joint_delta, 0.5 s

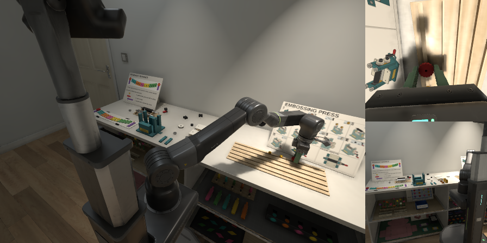R joints 36 73 24 0 83 53, 626 -496 34, 0 0 -100, -100 -1 0, 37. Torso joints 401. Base. Camera -307 -324 654, 75 45 -49, 53 -85 1

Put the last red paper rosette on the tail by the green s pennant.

R499489489500523501463 B500500500
